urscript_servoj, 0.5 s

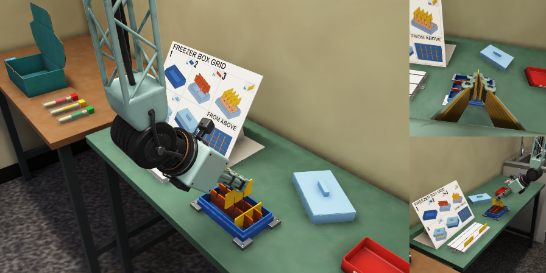R joints -23 43 132 23 -41 -2, 794 226 120, 72 2 -69, 2 -100 -1, 2. Torso joints 147. Base. Camera 295 -253 688, 54 65 -54, 77 -64 0
servoj([-0.3953, 0.7532, 2.2994, 0.3950, -0.7229, -0.0299])
rq_move(253)
set_torso([0.147])
set_base([0.000, 0.000, 0.0000])

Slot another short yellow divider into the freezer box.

servoj([-0.4030, 0.7556, 2.2964, 0.4325, -0.7284, -0.0501])
rq_move(255)
set_base([0.000, 0.000, -0.0002])
